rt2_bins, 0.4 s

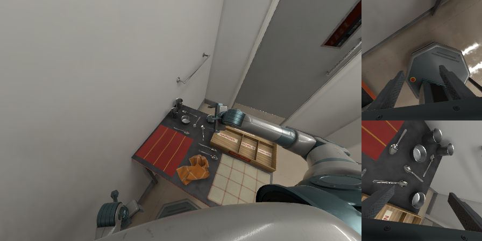R 590 -304 999, 67 5 -74, 72 -24 64, 128. L 195 221 776, -1 -2 -100, 44 -90 2, 83. Base. Head -12 50. Camera 127 -18 1589, 62 -13 -77, -21 -98 0

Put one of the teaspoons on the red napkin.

0 75 139 88 139 196 86 0 128 128 128 128 128 128 90 128 128 128 128 128
